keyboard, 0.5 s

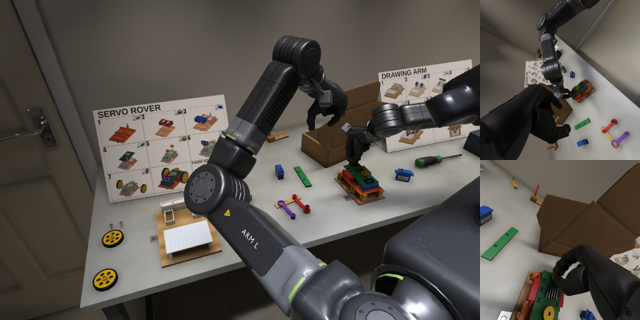R 348 586 819, 0 100 0, -10 0 99, 4, tips 11 39 123, 23 57 126, 7 59 127, -10 40 66, -22 39 60. L 187 366 665, -9 95 29, -95 0 -30, 22, tips 15 -21 124, 16 -72 125, 6 -44 74, -10 -40 66, -22 -39 59. Base. Camera 667, -2 57 82, 100 4 0

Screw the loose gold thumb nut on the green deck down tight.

R> a2 r1 w1 e46 z7 thumb 3 -3 0 middle -1 -1 -2 L> a1 w1
